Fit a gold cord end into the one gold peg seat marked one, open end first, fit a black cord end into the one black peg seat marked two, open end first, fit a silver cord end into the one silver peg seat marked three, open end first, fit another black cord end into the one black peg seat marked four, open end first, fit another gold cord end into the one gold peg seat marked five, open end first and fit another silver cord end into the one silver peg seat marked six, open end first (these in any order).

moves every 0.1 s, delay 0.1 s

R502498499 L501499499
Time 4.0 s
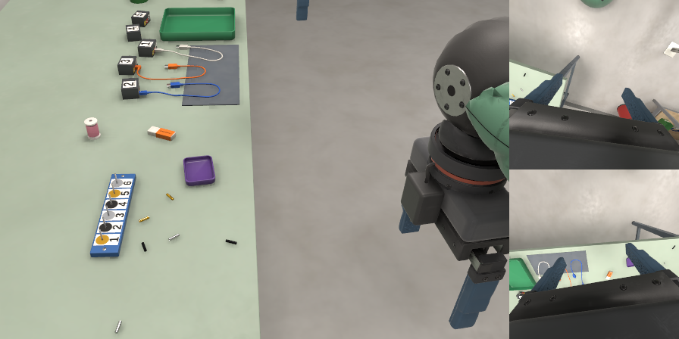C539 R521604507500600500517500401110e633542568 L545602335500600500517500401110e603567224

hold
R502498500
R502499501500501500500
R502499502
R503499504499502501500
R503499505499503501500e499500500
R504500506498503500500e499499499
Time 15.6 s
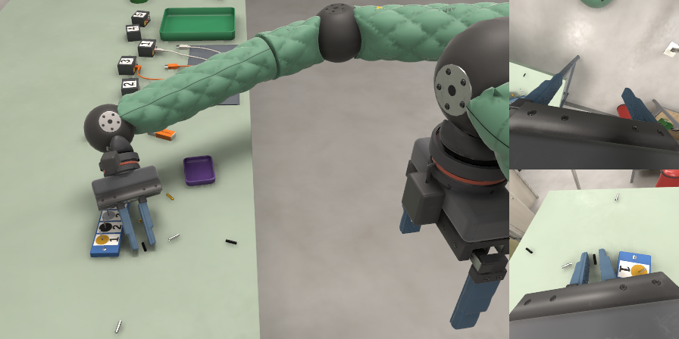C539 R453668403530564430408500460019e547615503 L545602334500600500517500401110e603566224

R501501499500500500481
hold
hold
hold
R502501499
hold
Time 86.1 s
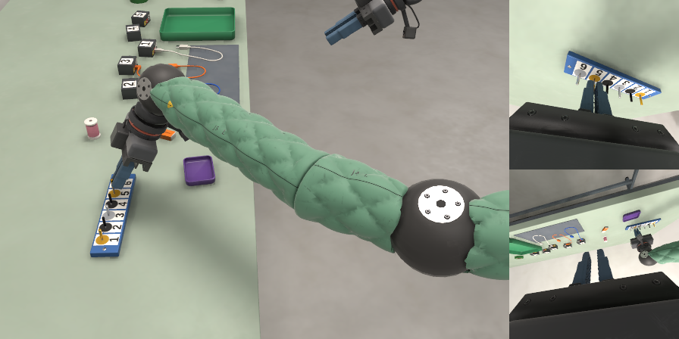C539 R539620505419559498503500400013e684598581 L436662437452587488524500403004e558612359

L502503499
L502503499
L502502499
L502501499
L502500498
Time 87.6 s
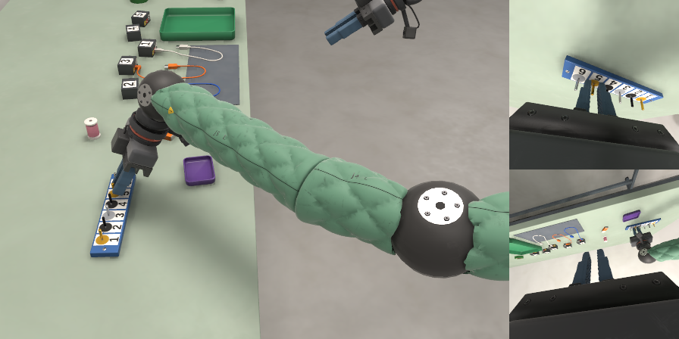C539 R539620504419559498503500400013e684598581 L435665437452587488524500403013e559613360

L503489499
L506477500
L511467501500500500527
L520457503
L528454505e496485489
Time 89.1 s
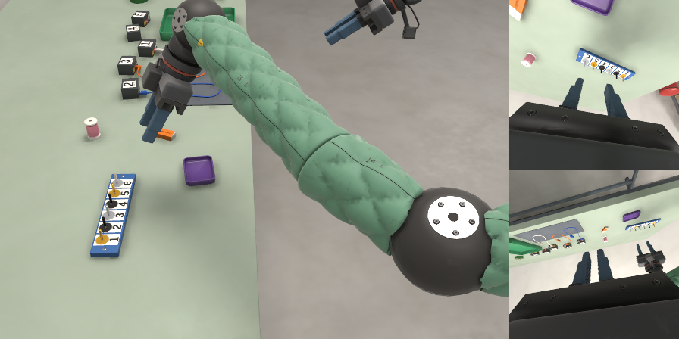C539 R539620504419559498503500400013e684598581 L453635441451587488524500403040e555604346

hold
hold
hold
hold
hold
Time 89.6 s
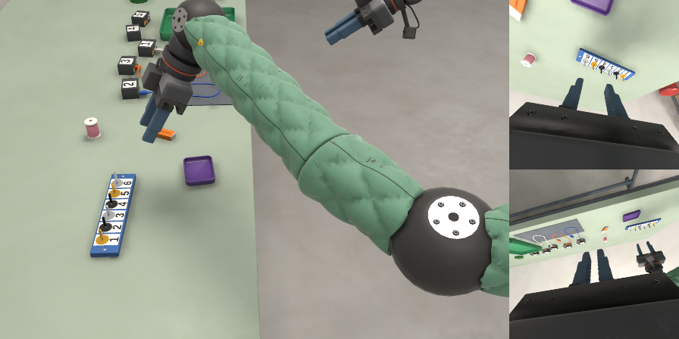C539 R539620505419559498503500400013e684598581 L453635441451587488524500403040e555604346

done
